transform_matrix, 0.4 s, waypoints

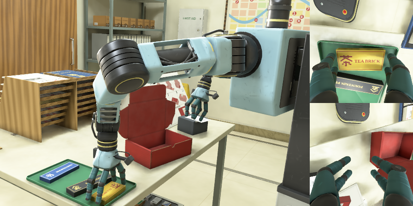R 468 -201 135, 2 37 -93, 3 93 37, 46, tips 19 -31 131, 19 31 131, -19 31 131, -19 -31 131. L 357 379 27, -1 0 -100, -29 96 0, 112, tips 18 66 131, 19 -66 131, -19 -66 131, -19 66 131. Base. Camera -336 911 516, 67 -70 -23, -72 -70 5
right matrix: -0.999 0.034 0.017 0.468 0.038 0.928 0.370 -0.201 -0.003 0.371 -0.929 0.135; gripper: 0.046; thumb: 0.019 -0.031 0.131; index: 0.019 0.031 0.131; middle: -0.019 0.031 0.131; ring: -0.019 -0.031 0.131
left matrix: -0.958 -0.288 -0.007 0.357 -0.288 0.958 0.001 0.379 0.006 0.003 -1.000 0.027; gripper: 0.112; thumb: 0.018 0.066 0.131; index: 0.019 -0.066 0.131; middle: -0.019 -0.066 0.131; ring: -0.019 0.066 0.131
base: 0.000 0.000 0.000

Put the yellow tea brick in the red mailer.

right matrix: -0.999 0.034 0.017 0.468 0.038 0.928 0.371 -0.201 -0.003 0.371 -0.928 0.135; ring: -0.019 -0.032 0.131
left matrix: -0.958 -0.288 -0.004 0.357 -0.288 0.958 0.001 0.379 0.003 0.002 -1.000 0.019; thumb: 0.018 0.064 0.131; index: 0.019 -0.064 0.131; middle: -0.019 -0.064 0.131; ring: -0.019 0.064 0.131
